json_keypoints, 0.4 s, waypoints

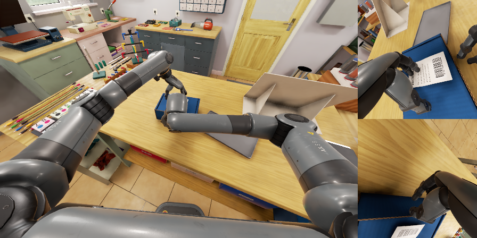R 533 56 80, 79 -14 -59, -42 59 -69, 5, tips 17 31 123, 25 62 125, 6 44 75, -13 41 66. L 664 69 109, -8 14 -99, -10 98 14, 74, tips 17 -2 124, 28 -91 125, 6 -94 124, -17 -92 121. Base. Head 4 50. Camera 122 6 564, 64 4 -76, 7 -100 0
{"right": {"points": [438.3, 71.9, 151.5, 538.7, 48.2, 88.9, 528.1, 63.1, 71.3], "thumb": [17.0, 30.8, 123.3], "index": [24.8, 61.8, 124.8], "middle": [5.6, 43.7, 74.8], "ring": [-13.1, 40.5, 66.5]}, "left": {"points": [672.8, 52.2, 227.2, 658.8, 114.8, 115.4, 668.5, 22.4, 101.9], "thumb": [17.0, -1.8, 123.6], "index": [27.6, -90.8, 124.9], "middle": [5.6, -93.6, 124.3], "ring": [-16.6, -91.6, 121.1]}, "base": [0.0, 0.0, 0.000], "head": [0.069, 0.874]}

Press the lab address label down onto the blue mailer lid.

{"right": {"points": [437.5, 73.1, 111.4, 543.8, 45.8, 61.1, 535.4, 60.3, 41.8], "thumb": [17.1, 31.2, 123.3], "index": [25.1, 61.6, 124.8], "middle": [5.6, 43.7, 74.3], "ring": [-13.4, 40.7, 65.9]}, "left": {"points": [675.5, 49.7, 212.6, 658.5, 118.4, 103.8, 668.3, 21.5, 86.1], "thumb": [17.1, -2.4, 123.6], "index": [27.5, -90.7, 124.8], "middle": [5.6, -104.1, 125.9], "ring": [-16.7, -91.4, 121.1]}}
